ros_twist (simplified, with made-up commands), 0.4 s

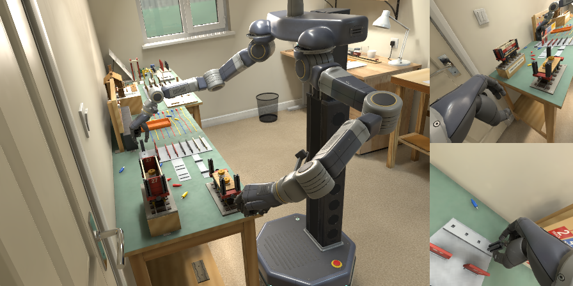R 678 -346 70, 0 0 -100, 100 0 0, 15, tips 15 26 124, 15 68 125, 6 43 74, -10 40 66, -21 39 59. L 431 468 142, 5 -40 -92, -83 49 -25, 29, tips 16 -24 124, 23 -69 125, 6 -69 125, -10 -40 66, -22 -39 59. Base. Camera 692 1175 719, -22 -87 -43, -95 29 -11

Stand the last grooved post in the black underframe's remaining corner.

right_twist: {linear: {x: 0.000, y: 0.000, z: 0.000}, angular: {x: 0.00, y: 0.00, z: 0.00}}
right_gripper: {position: 0.006}
right_thumb: {thumb_x: 0.000, thumb_y: 0.012, thumb_z: 0.000}
right_index: {index_x: 0.000, index_y: -0.015, index_z: 0.000}
right_middle: {middle_x: 0.000, middle_y: 0.000, middle_z: 0.000}
right_ring: {ring_x: 0.000, ring_y: 0.000, ring_z: 0.000}
right_little: {little_x: 0.000, little_y: 0.000, little_z: 0.000}
left_twist: {linear: {x: 0.000, y: 0.000, z: 0.000}, angular: {x: 0.00, y: 0.00, z: 0.00}}
left_gripper: {position: 0.029}
left_thumb: {thumb_x: 0.000, thumb_y: 0.000, thumb_z: 0.000}
left_index: {index_x: 0.000, index_y: 0.000, index_z: 0.000}
left_middle: {middle_x: 0.000, middle_y: 0.000, middle_z: 0.000}
left_ring: {ring_x: 0.000, ring_y: 0.000, ring_z: 0.000}
left_little: {little_x: 0.000, little_y: 0.000, little_z: 0.000}
cmd_vel: {linear: {x: 0.000, y: 0.000}, angular: {z: 0.000}}
